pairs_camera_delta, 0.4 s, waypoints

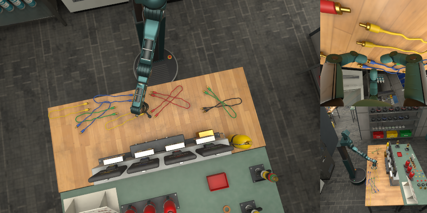R -177 8 1425, -37 1 93, -91 20 -36, 35, tips 0 -26 136, 22 13 136, -23 13 136. Base. Camera 1482, 0 -14 -99

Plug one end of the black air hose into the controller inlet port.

position x=+96 y=-68 z=+10 rotation rx=-7.9 ry=+0.7 rz=+26.5 thumb thumb_x=+0 thumb_y=+0 thumb_z=+0 index index_x=+0 index_y=+0 index_z=+0 middle middle_x=+0 middle_y=+0 middle_z=+0
